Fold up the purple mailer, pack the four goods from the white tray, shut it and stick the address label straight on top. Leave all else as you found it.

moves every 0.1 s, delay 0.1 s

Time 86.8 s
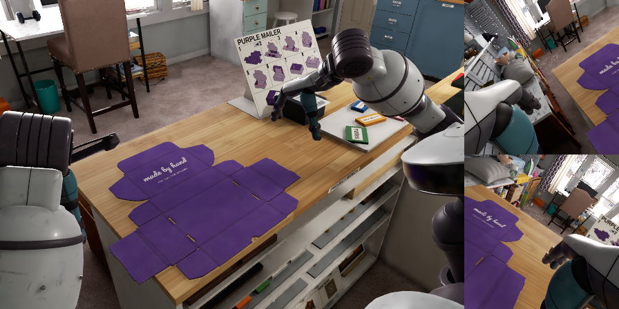C535 R543623464501600500434500575119t521486652i530630654m506630655e650633474 L419621375501600499566499425119t521513652i530370654m506370654e436648278

hold
R500498500 L500498500
R500495500e502492499 L500494500e500495500
R500490500e505485499 L500489500e501490500
R501484499e505480498 L501485499e502486499
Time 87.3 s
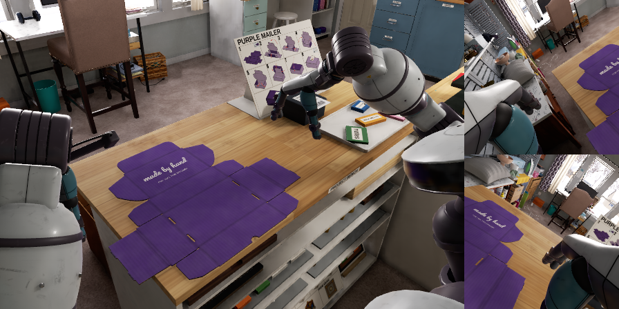C535 R543620464501600500434500575119t521486652i530630654m506630655e651629474 L419618375501600499566499425119t521513652i530370654m506370654e436646278

R501481499e505478497 L501482499e502482499
R500478500e504475497 L500477499e502478499
R500475500e503473498 L500474500e502476501
R500471500e502471498 L500472500e501475503
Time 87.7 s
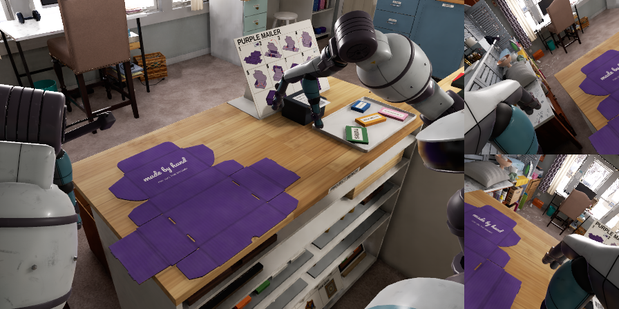C535 R543611464501600500434500575119t521486652i530630654m506630655e652619473 L419608375501600500566499425119t521513652i530370654m506370654e437636278

R500472500e502472498 L500473500e501476502
R500476500e503475498 L500476500e502477499
R500477500501500501500e503476498 L500477500501500501500e502478499
R500479500e503477498 L500479500e502479499
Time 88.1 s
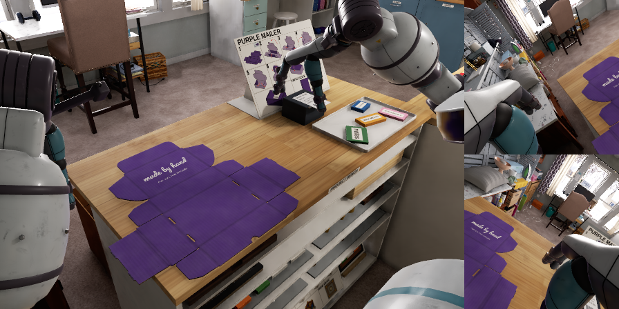C535 R543599464500600501434500575119t521486652i530630654m506630655e653607472 L419597375500600500566500425119t521513652i530370654m506370654e438626279

R500479500e502478498 L500479500500500500500e501479500
R500479500e501478498 L500479500e501479501
R500480500e502478498 L500479500e502480500
R500479500e502477498 L500478500e502479500
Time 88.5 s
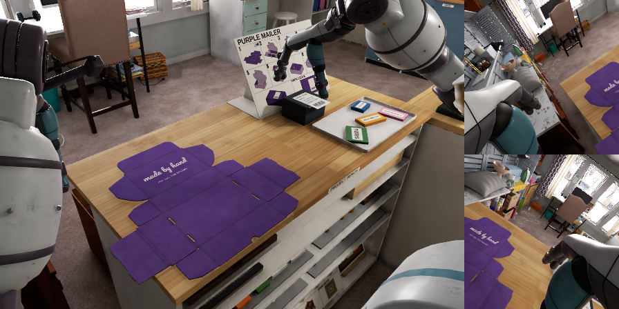C535 R543590464500600501434499575119t521486652i530630654m506630655e654598471 L419588375500600500566500425119t521513652i530370654m506370654e438617279

R500478500e502476498 L500478500e502478499
R500479499e503477497 L501480500e502479498
R500479500e503476497 L501479500e503479498
R500477500e503475497 L500477500e503477498
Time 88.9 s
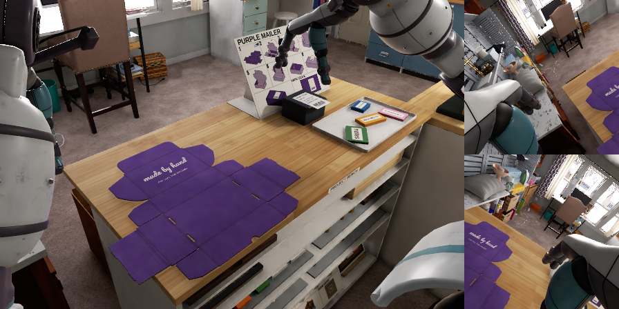C535 R543581464500600501434499575119t521486652i530630654m506630655e655587470 L419579375500600500566500425119t521513652i530370654m506370654e439608279

R501475500e503473497 L500475500e503475498
R501477499e504473496 L500477500e503476498
R500478499e504474496 L500478500501500501500e504477497
R500478500e504474495 L500477500e504477497
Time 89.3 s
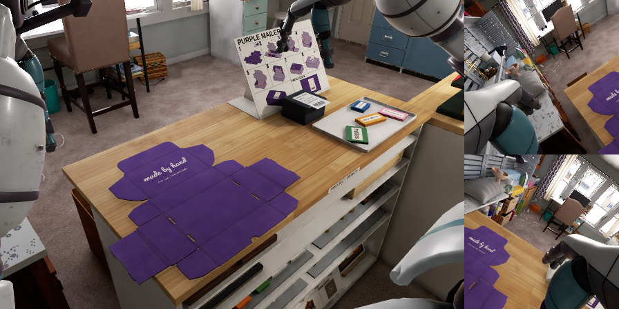C535 R543571464500600501434499575119t521486652i530630654m506630655e656576468 L419569375500600500566500425119t521513652i530370654m506370654e440597278

R500478500e505474495 L500477499e504476497
R500480500e505475494 L500479499e505477497
R500479500e506474494 L500481500e506477497
R500480500e506474493 L500480500e506476497
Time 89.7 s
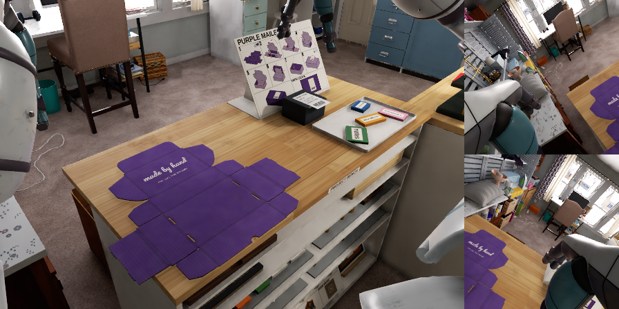C535 R543562464500600501434499575119t521486652i530630654m506630655e658564466 L419559375499600501566501425119t521513652i530370654m506370654e443587277

R500484500e507476492 L500484501e507478496
R499488500e508478491 L500489501500500499500e509481494
R499494501500500500500e506483493 L499494501499500499500e507486496
R499500501e503493496 L499500501e504495499
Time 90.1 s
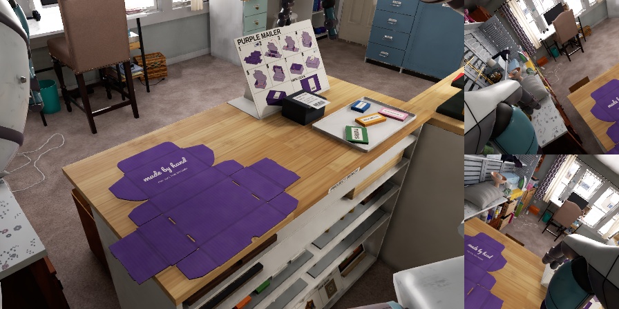C535 R543556464500600501434499575119t521486652i530630654m506630655e661555463 L419553375500600500566500425119t521514652i530370654m506370654e446578275

R500505502499500499500 L499506502
L499500501500500500500
hold
hold
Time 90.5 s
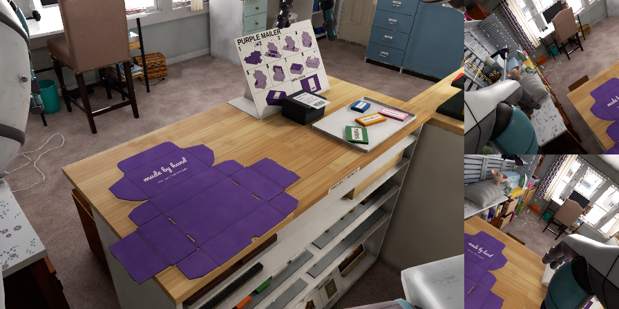C535 R543558465501600500434501575119t521486652i530630654m506630655e661555463 L419556375501600499566499425119t521513652i530370654m506370654e446579275

R501498498
Lt500501500i500498499
Lt500509496i500489495m500494497
Lt498518491i500480488m500486491
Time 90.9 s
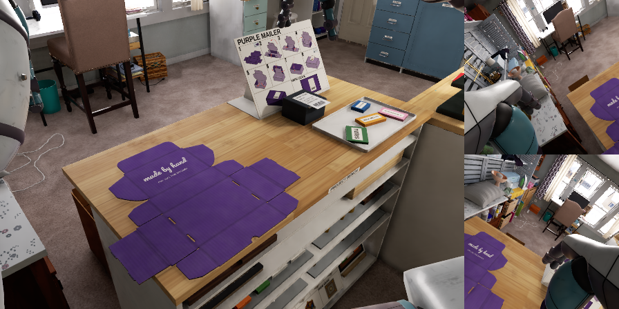C535 R543558464501600500434501575119t521486652i530630654m506630655e661555463 L419555375501600499566499425119t521516651i530367652m506368654e446579275

Lt501524484i500476482m500475483
L500499500t501521484i500480483m500476481
Lt499513488i500491491m500486487
Lt499506493i500496495m500494494
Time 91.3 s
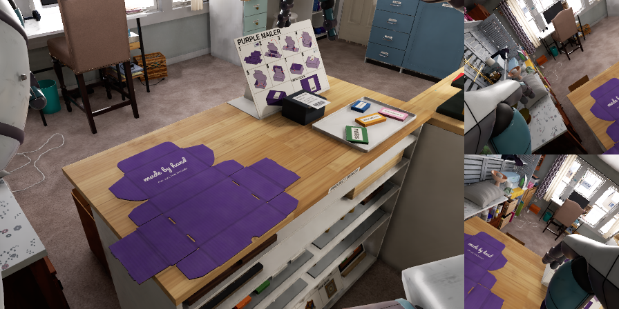C535 R543557464501600500434501575119t521486652i530630654m506630655e661555463 L419555375501600499566499425119t521543633i530342633m506341633e446579275

Lt500502497m500498498
hold
Li500499499
R500499500t500499500i500502499
Rt500491496i500511495m500506497
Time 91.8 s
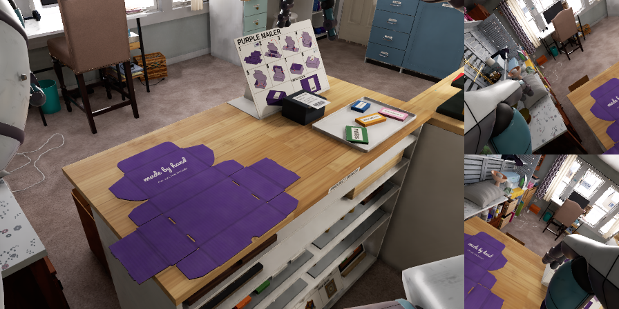C535 R543557464501600500434501575119t521486652i530630653m506630655e661555463 L419555375501600499566499425119t521545630i530340631m506340632e446579275

Rt498482491i500520488m500510493
Rt500474482i500524482m500520485
Rt502478482i500520483m500521484
Rt499488489i500509491m500514489
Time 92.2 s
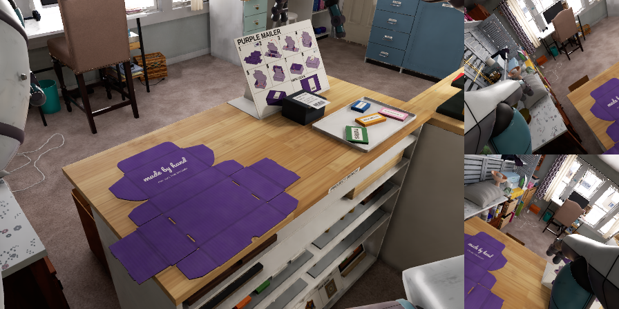C535 R543557464501600500434501575119t522464639i530655636m506650640e661555463 L419555375501600499566499425119t521545630i530340631m506340632e446579275

Rt500493493i500504495m500510492
Rt500498497m500506495
hold
Ri500501499
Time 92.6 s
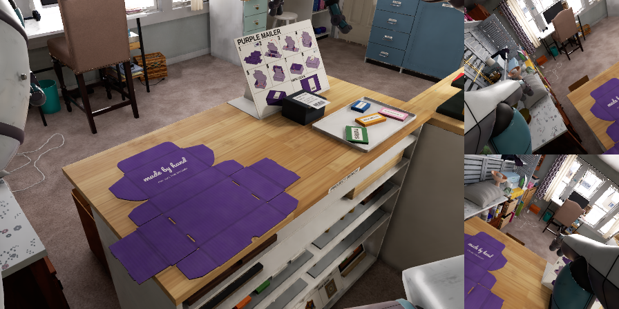C535 R543557464501600500434500575119t521456630i530660631m506661632e661555463 L419555375501600499566499425119t521545630i530340631m506340632e446579275

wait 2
R499500499499500501500
R498501497498501502500
R496502496496501503500
R494503494494501504500e503500499
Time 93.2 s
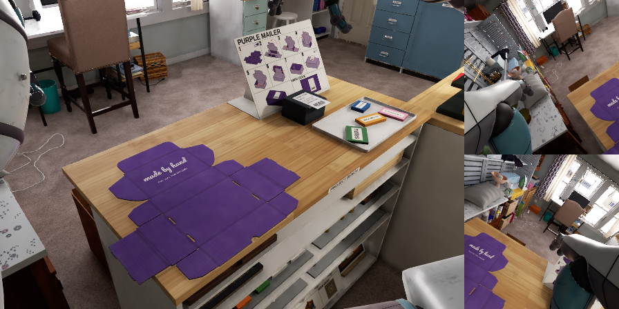C535 R542558464500600499435501576119t521455630i530660631m506661632e661556463 L419555375501600499566499425119t521545630i530340631m506340632e446579275

R493503492492502505500e504500499
R492503490491503507500e505502499
R491505488489504508500e505505499
R490503486486504509500e506505499
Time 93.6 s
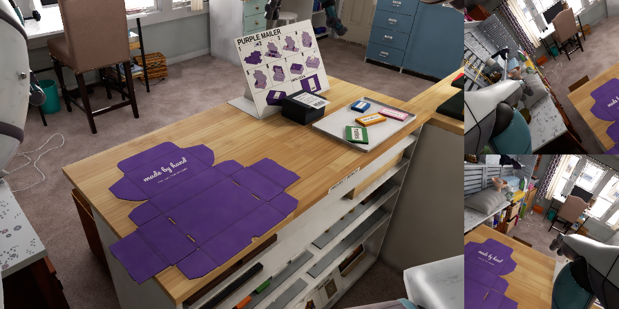C535 R538559459490599486437505578119t521455630i530660631m506661632e663557462 L419555375501600499566499425119t521545630i530340631m506340632e446579275

R489501484484505510500e506504498
R489501483482506510500e507506498
R488499482480507510500e508506498
R488498481477508511500e508507497
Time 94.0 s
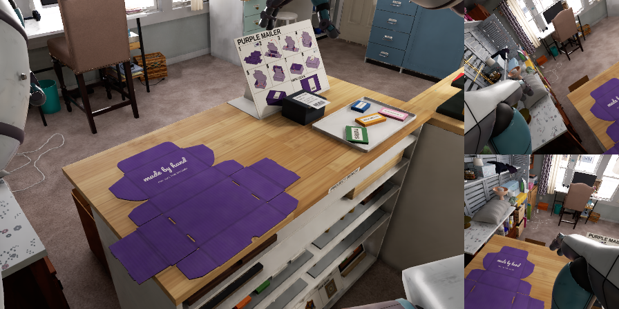C535 R534559452477592467441514580119t521455630i530660630m506661632e664558462 L419555375501600499566499425119t521545630i530340631m506340632e446579275

R487494480475509511500e510507497
R488491481472509511500e510507497
R489490482470510511500e511508496
R489486483467512510500e512508496
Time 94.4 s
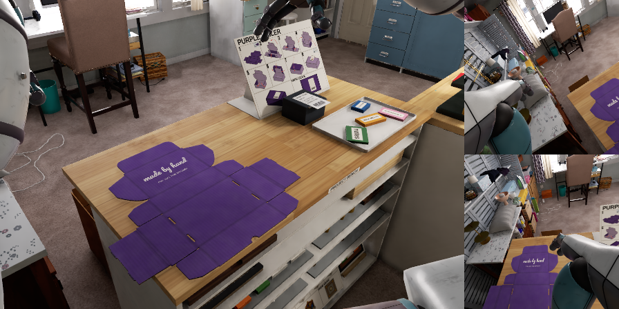C535 R527556441457566438449538577119t521455630i530660630m506661632e669562460 L419555375501600499566499425119t521545630i530340631m506340632e446579275

R490482485465513509500e511507496
R491480489462513508500e512508496
R493478494460513507500e513508496
R494475499458514506500e513507495
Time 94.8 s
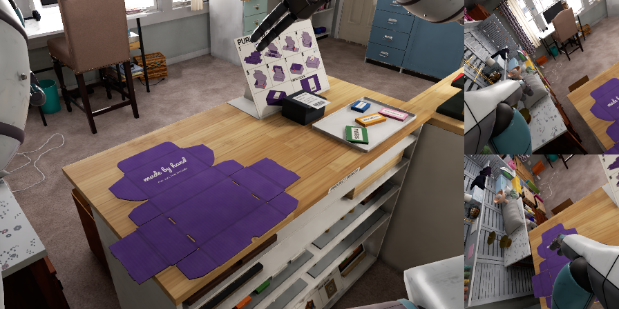C535 R522546435438522425456569557119t521455630i530660630m506661632e673564459 L419555375501600499566499425119t521545630i530340631m506340632e446579275

R496475504456514505500e513508495
R497474510454514505500e514507494
R499478516452513503500e514508494
R501477522450512502500e513506494
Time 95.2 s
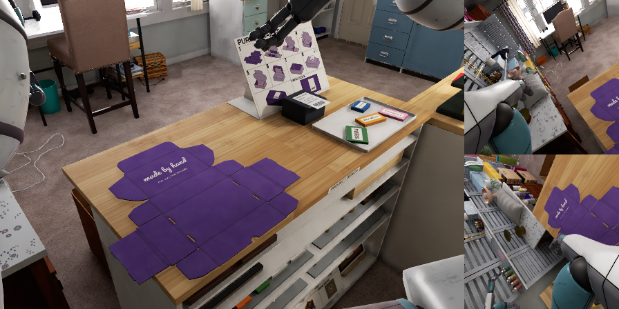C535 R519533438423472442459591511119t521455630i530660630m506661632e679567457 L419555375501600499566499425119t521545630i530340630m506339632e446579275

R502482527449512502500e513507494
R502484531447511502500e512508494
R501487532444510503500e509509495
R498490529444508505500e504511496
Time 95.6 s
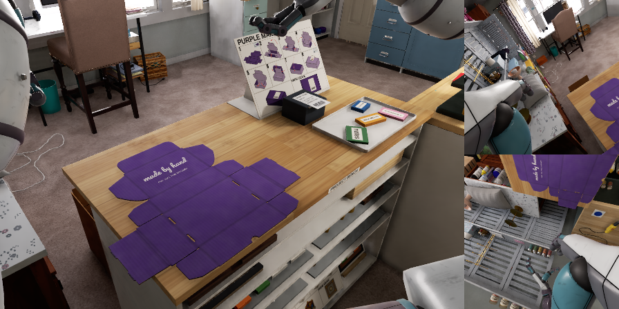C535 R519523452418444491455574451119t521455630i530660630m506661632e683570454 L419555375501600499566499425119t521545630i530340630m506339632e446579275

R493495522447506507500e496514498
R488499514452505507500
R485507509457505506500
R484515507459505505500
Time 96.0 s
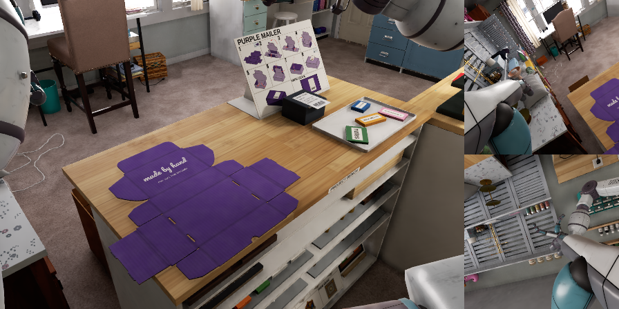C535 R516522462423451541445518419119t521455630i530660630m506661632e680575454 L419555375501600499566499425119t521545630i530340630m506339632e446579275

R485523506459505503500e482522500
R486531503460505500500e483520500
R486539500461506497500e483518500
R487545497462506495500e484517499
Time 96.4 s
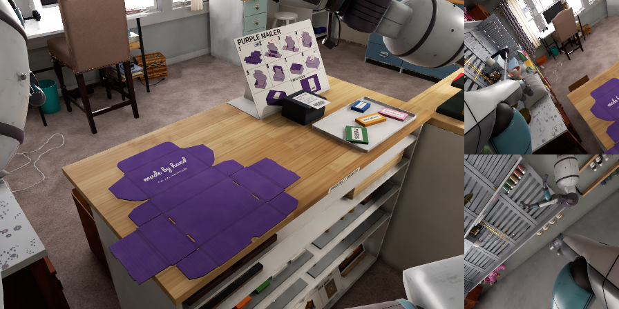C535 R510534466428485568438468428119t521455630i530660630m506661632e673584454 L419555375501600499566499425119t521545630i530340630m506339632e446579275

R491550495463505493500e487515498
R497553495463506491500e492512498
R505554498464508490500e497507498
R513551501465510490500e502502498
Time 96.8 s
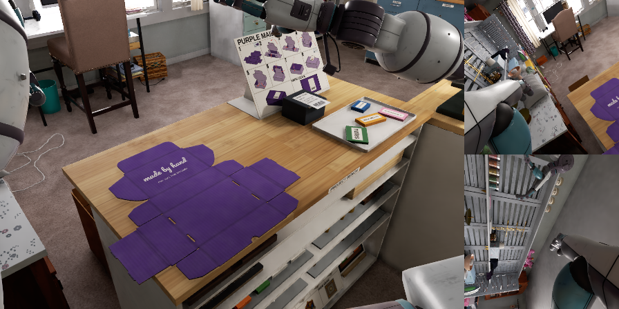C535 R507558465436532570428444460119t521455630i530660630m506661632e669589453 L419555375501600499566499425119t521545630i530340630m506339632e446579275

R520550504467512489500e507499498
R524546504469513489500e508497499
R526543502470513490500e509497499
R527541499472513490500e509498499
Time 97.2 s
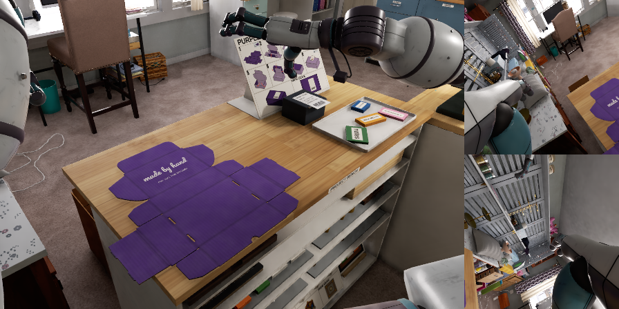C535 R517580466455571554416446502119t521455630i530660630m506661632e673589452 L419555375501600499566499425119t521545630i530340630m506339632e446579275

R527536496475513490500e508497499
R527532494478513490500e506497499
R526529493480512490500e506497499
R525526492482512491500
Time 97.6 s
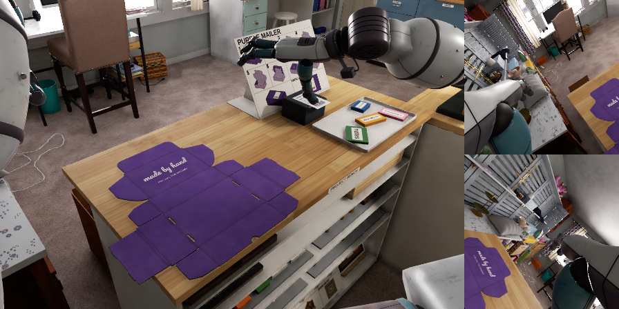C535 R530597463475592531413465535119t521455630i530660630m506661632e676588451 L419555375501600499566499425119t521545630i530340630m506339632e446579275

R524521492485511491500
R522519491487509492500
R519516492488508493500
R517513493490507493500
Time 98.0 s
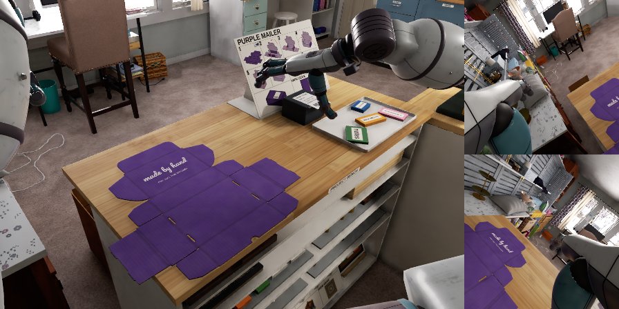C535 R541607458490599513417485553119t521455630i530660630m506661632e679588451 L419555375501600499566499425119t521545630i530340630m506339632e446579275

R515510494492506494500
R512508494494505495500
R509506496496504496500
R506504497497502497500
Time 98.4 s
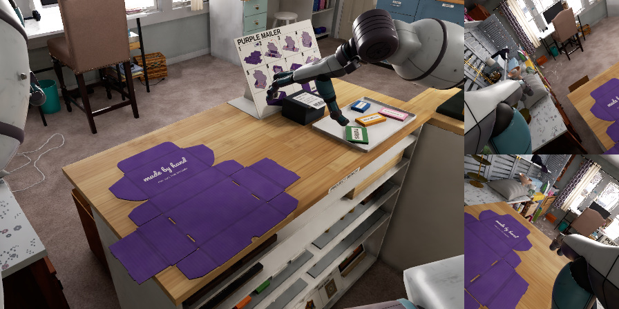C535 R547611455498600502421497562119t521455630i530660630m506661632e680587450 L419555375501600499566499425119t521545630i530340630m506339632e446579275

R503502499498501499500
hold
R500500500
hold
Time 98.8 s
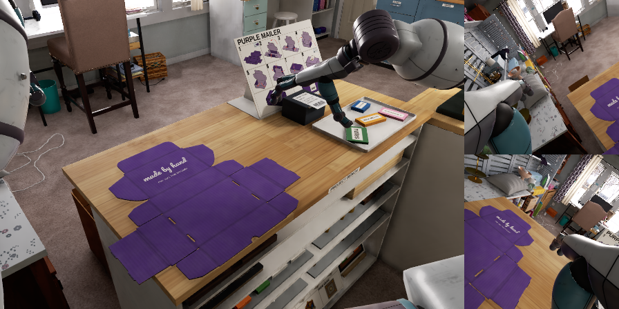C535 R548612455500600500422500563119t521455630i530660630m506661632e680587450 L419555375501600499566499425119t521545630i530340630m506339632e446579275

hold
L515518502t500497502i500503503m500503503e500501483
L530535505t500493505i500507506m500507506e503509475
L536544505t500491509i500509509m500510509
L536542505t500489509i500507507m500505505
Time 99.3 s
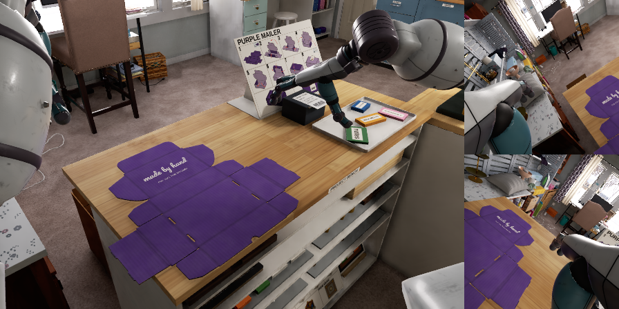C535 R548612455500600500422500563119t521455630i530660630m506661632e680587450 L429567377500600499566499425119t521538636i530346637m506346638e448583268

L536544506t500496504i500505504m500505504
L536543506t500498501i500504503m500504503
L536543505501500500500i500503502m500504503
L536543505t500499501
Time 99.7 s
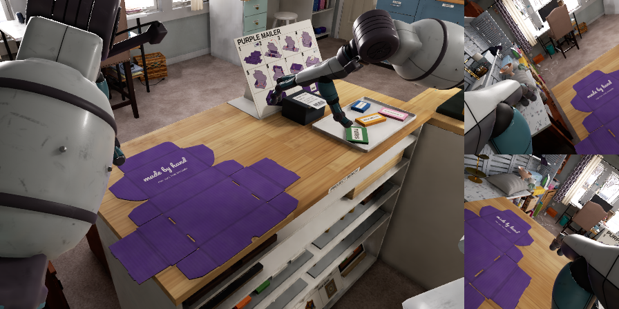C535 R548612455500600500422500563119t521455630i530660630m506661632e680587450 L444585379500600500566500425119t521533640i530352642m506352643e452593264

L535542505t500498501
L535542506
L535543506t500502499i500502501m500501500
L533540505500501500500t500504498i500500501m500500501
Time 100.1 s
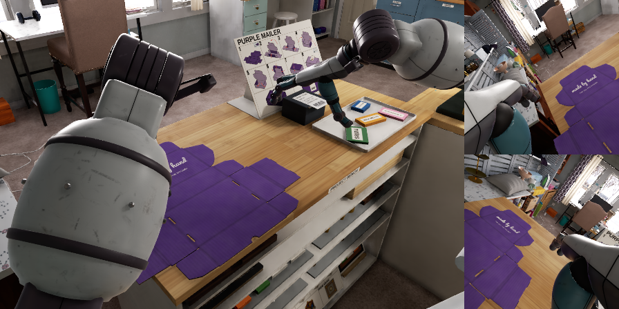C535 R548612455500600500422500563119t521455630i530660630m506661632e680587450 L459604382500600500566500425119t521532641i530353642m506353643e457604262

L521525503t500499500m500499500
Lt500499501i500502501m500501501
L500500500t500501500i500500499m500500499
Lt500499501
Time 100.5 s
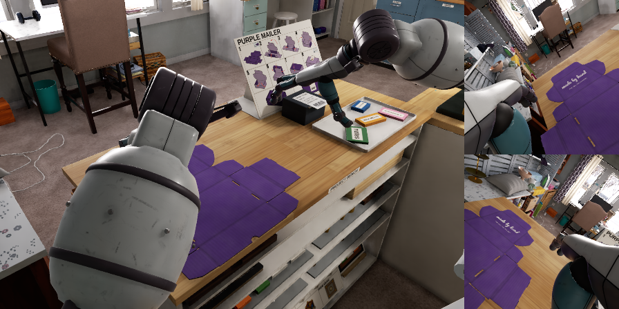C535 R548612455500600500422500563119t521455630i530660630m506661632e680587450 L465610382499600501565501424119t521533641i530355643m506353644e459607262

Lt500501499i500501500m500501500
Lt500497501i500504502m500502501
Lt500501500i500499500m500499500 B503498501
Lt500498501i500499500m500499500 B512492504
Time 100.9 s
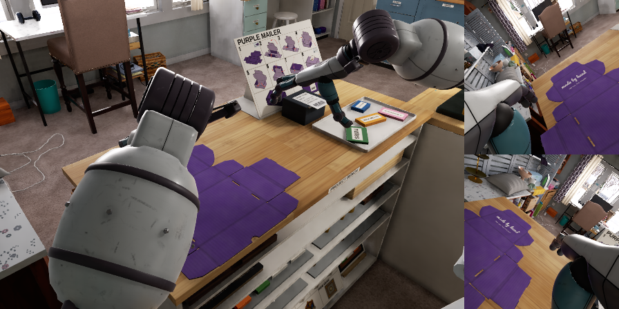C535 R548612455500600500422500563119t521455630i530660630m506661632e680587450 L465610382500600501565501424119t521532641i530356644m506354644e459607262

Lt500499500i500497499 B521485507
Lt500499500i500499499 B524483507
R499504506 B518488505
hold
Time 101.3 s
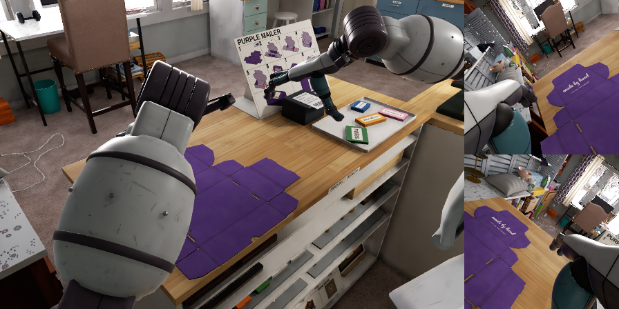C535 R544613466500600499421500561119t521455630i530660630m506661632e676587462 L462611392500600500567500426119t521531642i530353642m506353643e459607270

hold
hold
hold
hold
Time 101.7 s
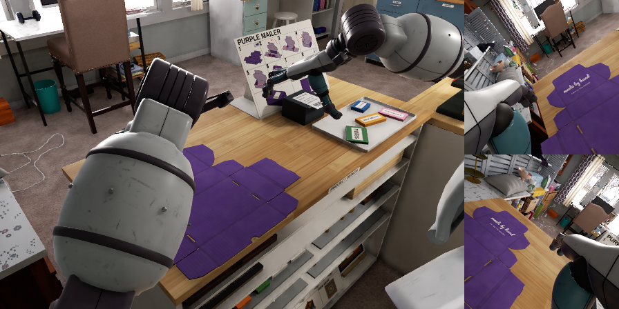C535 R544611463500600500421499561119t521455630i530660630m506661632e676587462 L462609389500600501567501426119t521531642i530353642m506353643e459607269

hold
hold
hold
hold
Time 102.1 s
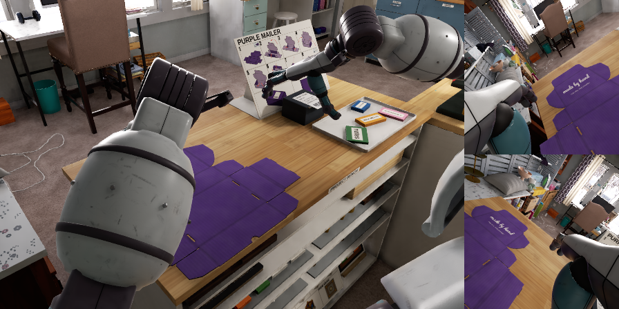C535 R544612465500600500421500561119t521455630i530660630m506661632e676587463 L462610391500600500567500426119t521531642i530353642m506353643e458607270

hold
R491521498500502500500t500504502i500497503m500496503 L495521501
R482541495500505500500t500507506i500493507m500492507 L490542501
R478550492500506499500t500509509i500490509m500490509 L488553499
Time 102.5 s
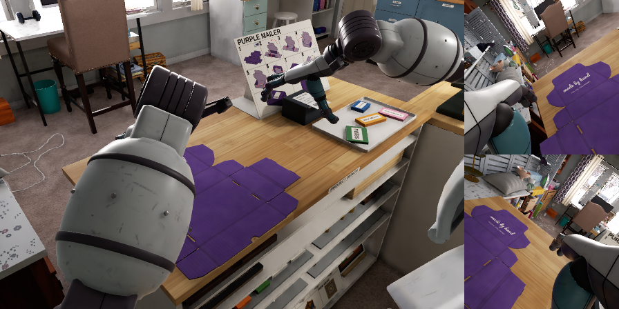C535 R541620463500600499423500564119t521459633i530657634m506657635e672593461 L460619390500600500567500426119t521531642i530353642m506353643e461610266

R478546491501505500500t500510509i500494505m500495505 L487549498500499500500
R479546491501505500500t500504504i500494505m500495505 L488549498
R479548491500506500500t500502501m500496503e479527491 L489550498
R479548492500506500500 L489550499
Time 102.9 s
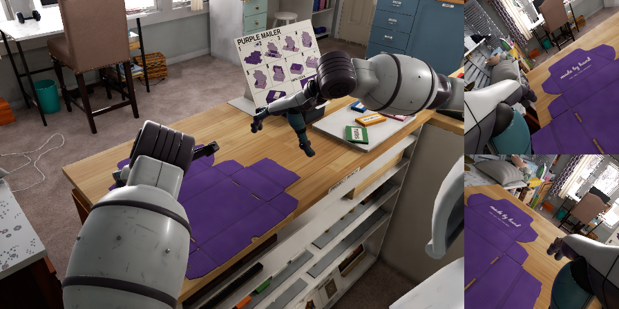C535 R531640459500600499429501570119t521467640i530648641m506649643e663605458 L455639389500600499568500426119t521531642i530353642m506353643e466615259

R480545492501505500500t500501501 L489548499501499500500e510509487
R487528494t500502501 L492531499
R495510497 L497511499
Rt500498499i500497501m500499501
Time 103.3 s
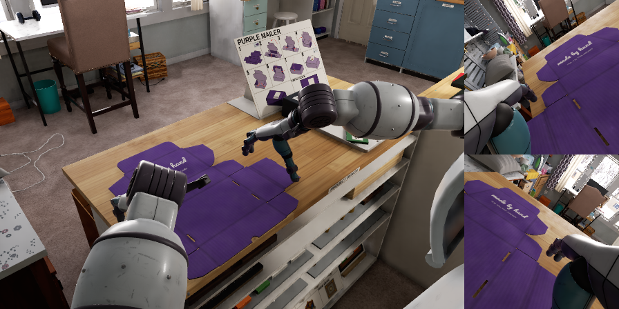C535 R526652457501600500432500573119t522469642i530647642m506648643e658612455 L451652389500600500568500427119t521531642i530353642m506353643e468617256

Rt500499500i500499500m500500501
hold
hold
R499500501t500501500i500501500m500500499
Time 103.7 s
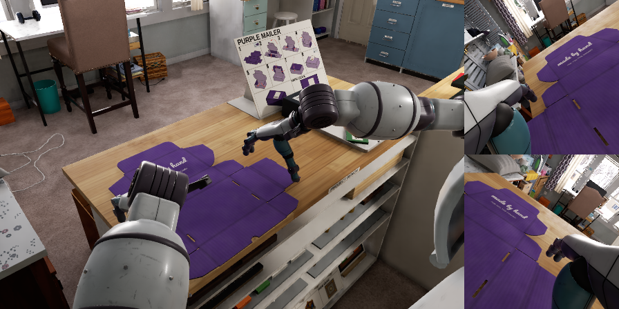C535 R526652457500600500432500573119t522468642i530646642m506648644e658612455 L452653389500600500568500427119t521531642i530353642m506353643e469617255

L499500501
hold
R500500500
hold
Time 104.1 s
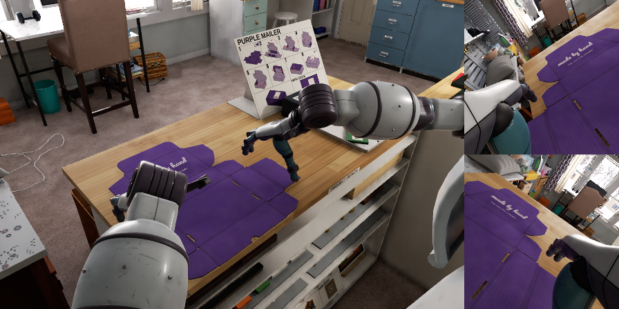C535 R526652457500600500432500573119t522469641i530647642m506648643e658612455 L452652389500600500568500427119t521531642i530353642m506353643e469618256

hold
R499511500 L499511500
R499521501 L498522500
R500524501 L498525500
R499516501500500501500 L498518501
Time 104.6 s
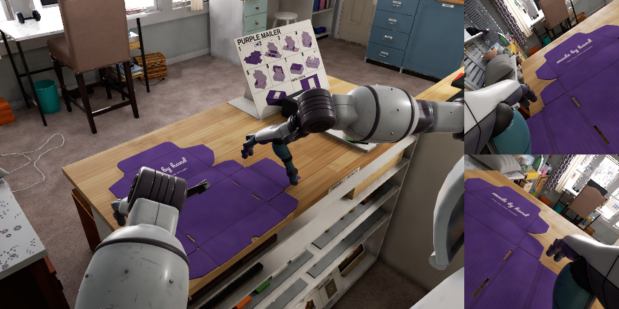C535 R526658458501600500432500573119t522469641i530647642m506648643e658615453 L451659389500600500568500427119t521531642i530353642m506353643e470620255

R499512500 L500513501
R500509500 L500509500
Rm500500501 L500507500
R500506500
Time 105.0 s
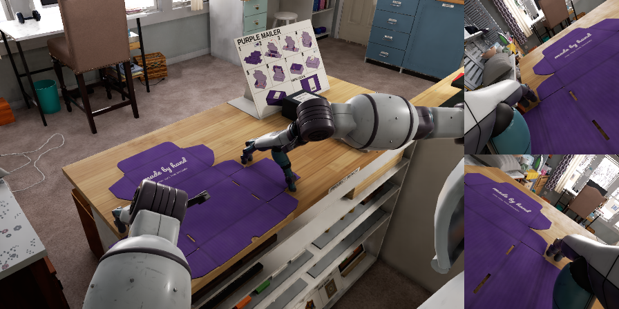C535 R525661458499600501432499573119t522469641i530647642m506648642e659616452 L451662389499600501568501427119t521531641i530353642m506352643e471621255

hold
Rm500498502
R501505501 L501506501
R508503501 L508503502t500501500
R516501502e516491502 L516501503
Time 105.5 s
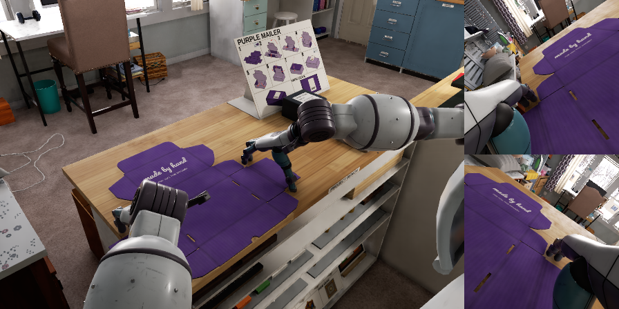C535 R526661458499600501432499573119t522469641i530647642m506649643e659616452 L451662389499600501568501427119t521531641i530353642m505352643e472621255

R524500504499501499500m500496502e523488502 L524500504m501502502
R529500504m499495502e527487501 L528500504499501500500t502500500
R531501504 L530501504t502500500m501502501
R531501504 L531501505500501499500m501503501
